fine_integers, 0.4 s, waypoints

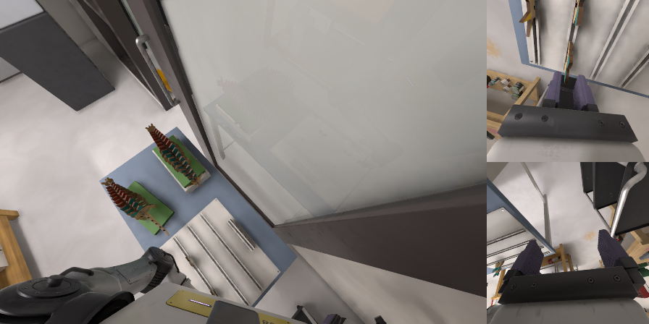R -23 -371 244, -30 7 -95, -62 -77 14, 94. L -111 -10 119, -16 11 -98, 82 -54 -19, 24. Camera 215 13 980, 36 9 -93, 24 -97 0
-2343,-37052,24444,28782,-10542,-4880,9400,-11145,-1002,11923,-26090,-14067,1326,2393

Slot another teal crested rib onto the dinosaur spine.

-2325,-37037,24403,28790,-10547,-4879,9400,-11785,-276,7415,-26045,-14057,1374,2393
